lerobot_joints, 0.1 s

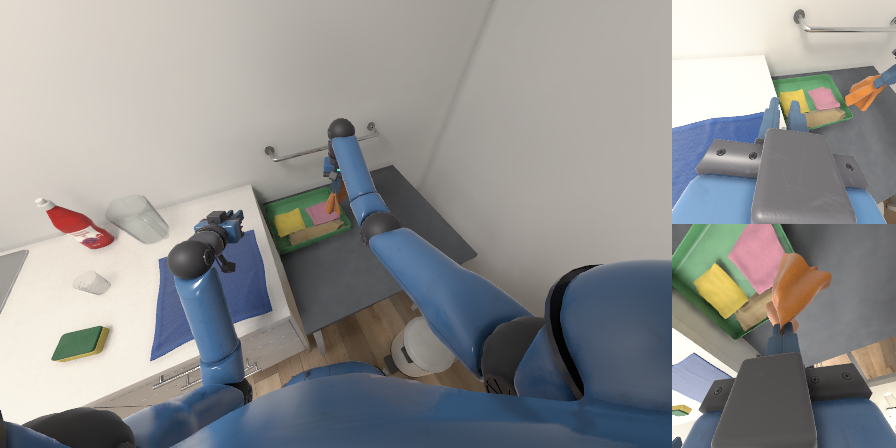R joints -7 55 58 4 -111 19, 703 -119 1024, 1 7 -100, -17 -98 -7, 3. L joints 2 4 139 9 -81 -6, 557 197 1107, 88 -13 -47, -14 -99 0, 16. Torso joints 677. Base. Head -10 52. Camera 104 -13 1596, 60 -11 -79, -17 -98 0
{"right_j1.pos": -7.5, "right_j2.pos": 54.7, "right_j3.pos": 57.6, "right_j4.pos": 4.2, "right_j5.pos": -111.1, "right_j6.pos": 19.0, "right_grip.pos": 4, "left_j1.pos": 1.9, "left_j2.pos": 3.8, "left_j3.pos": 139.1, "left_j4.pos": 9.1, "left_j5.pos": -81.1, "left_j6.pos": -6.1, "left_grip.pos": 17, "t1.pos": 676.7, "forward.pos": 0.0, "left.pos": 0.0, "turn_left.pos": 0.0, "pan.pos": -10.1, "tilt.pos": 52.1}

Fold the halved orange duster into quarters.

{"right_j1.pos": -7.8, "right_j2.pos": 54.6, "right_j3.pos": 57.9, "right_j4.pos": 2.6, "right_j5.pos": -111.8, "right_j6.pos": 10.8, "right_grip.pos": 5, "left_j1.pos": 1.9, "left_j2.pos": 3.8, "left_j3.pos": 139.1, "left_j4.pos": 9.1, "left_j5.pos": -81.1, "left_j6.pos": -6.1, "left_grip.pos": 17, "t1.pos": 676.7, "forward.pos": -0.2, "left.pos": -0.1, "turn_left.pos": 0.0, "pan.pos": -10.1, "tilt.pos": 52.1}
